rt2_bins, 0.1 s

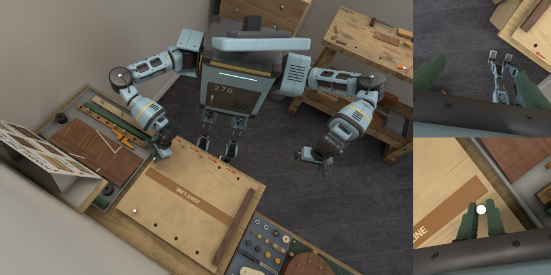R 446 -313 119, 30 -31 -90, -72 -70 0, 15. L 415 351 321, 0 0 -100, 0 -100 0, 110. Base. Camera 891 -70 1267, -48 -1 -88, -18 98 9

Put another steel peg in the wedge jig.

0 126 150 127 128 128 136 255 128 128 128 128 128 128 0 128 128 128
